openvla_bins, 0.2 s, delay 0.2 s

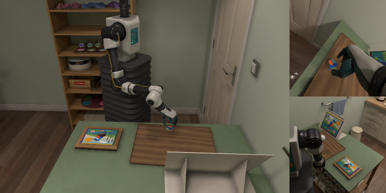R 162 175 1440, 3 88 48, 100 0 -6, 30, tips 15 16 124, 15 77 125, 6 44 75, -10 40 66, -22 39 59. Base. Camera 898, -1 -88 -48

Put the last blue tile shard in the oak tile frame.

128 138 133 128 130 129 80 128 128 128 128 128 128 128 128 128 128 128 128 128 128 128 128 128 128
